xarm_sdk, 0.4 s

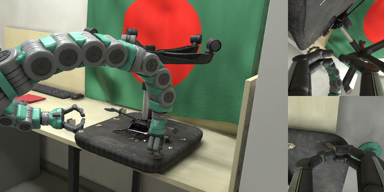R 652 -581 80, 1 -1 -100, -100 2 -1, 0, tips 0 -9 128, 12 8 129, -12 0 127. L 680 -235 152, 58 -82 1, 58 42 70, 11, tips 0 15 130, 12 -13 131, -12 -14 131. Camera -406 -931 591, 90 36 -25, 39 -92 7
right.set_servo_cartesian([652.3, -581.0, 80.3, -179.7, -0.4, -91.3])
right.set_gripper_position(0)
right.move_thumb(0.0, -9.0, 127.8)
right.move_index(11.5, 7.7, 129.3)
right.move_middle(-11.5, 0.4, 126.9)
left.set_servo_cartesian([680.5, -235.1, 152.5, 89.5, 45.7, 34.9])
left.set_gripper_position(74)
left.move_thumb(0.0, 14.7, 129.7)
left.move_index(11.5, -13.3, 130.5)
left.move_middle(-11.5, -13.5, 131.0)

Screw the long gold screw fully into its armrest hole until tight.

right.set_servo_cartesian([652.5, -581.1, 81.2, -179.7, -0.4, -91.3])
right.move_thumb(0.0, -7.7, 127.6)
right.move_index(11.5, 3.8, 129.0)
right.move_middle(-11.5, 2.4, 129.5)
left.set_servo_cartesian([680.6, -235.0, 152.5, 89.5, 45.7, 34.9])
left.set_gripper_position(73)
left.move_thumb(0.0, 14.8, 129.7)
left.move_index(11.5, -13.6, 130.7)
left.move_middle(-11.5, -13.6, 130.9)
